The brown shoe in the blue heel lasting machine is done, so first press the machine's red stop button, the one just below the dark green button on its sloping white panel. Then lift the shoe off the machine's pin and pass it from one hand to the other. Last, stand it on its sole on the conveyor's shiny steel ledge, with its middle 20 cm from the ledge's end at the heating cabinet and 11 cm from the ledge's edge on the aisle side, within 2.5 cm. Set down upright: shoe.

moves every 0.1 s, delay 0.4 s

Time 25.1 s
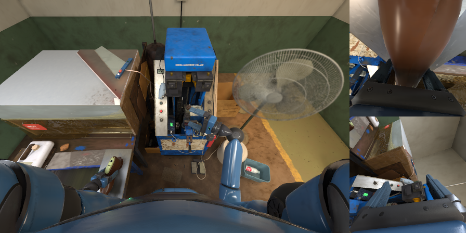C554 R520634347415509552500402517094e554654242 L389734301515571569402500521084e449654245 E500554

L500472512
L499465515
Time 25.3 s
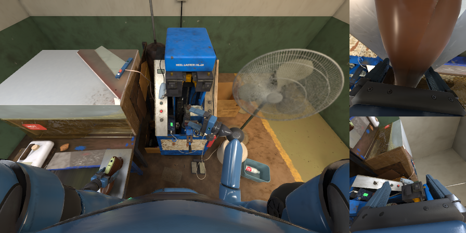C554 R520634347415509552500402517094e554654242 L389734301515571569402500521094e449654245 E500554

L500461516
L501459517
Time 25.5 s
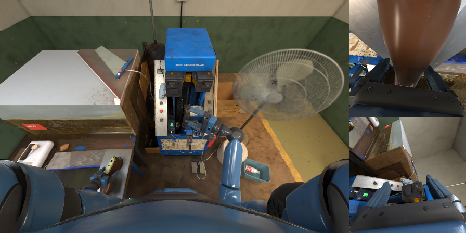C554 R520633347415509552500401517094e554654242 L389732302515571569402500521094e449654245 E500554

L500460516
L500464515
